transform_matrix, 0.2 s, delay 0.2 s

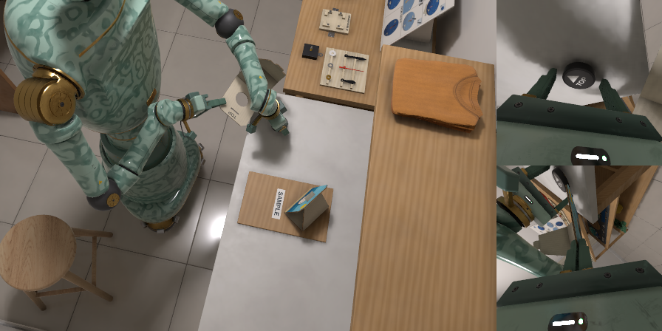R 346 93 884, 59 70 -39, -54 -1 -84, 2. L 537 137 802, 23 28 -93, -76 64 0, 80. Base. Camera 661 -557 2029, -12 38 -92, 94 35 2
right matrix: 0.595 -0.541 0.595 0.346 -0.711 -0.008 0.703 0.093 -0.376 -0.841 -0.389 0.884; gripper: 0.002
left matrix: -0.602 -0.765 0.229 0.537 -0.713 0.644 0.276 0.137 -0.359 0.002 -0.933 0.802; gripper: 0.080
base: 0.000 0.000 0.000

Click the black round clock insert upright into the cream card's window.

right gripper: 0.003
left matrix: -0.602 -0.765 0.231 0.537 -0.714 0.644 0.275 0.138 -0.359 0.001 -0.933 0.801; gripper: 0.040
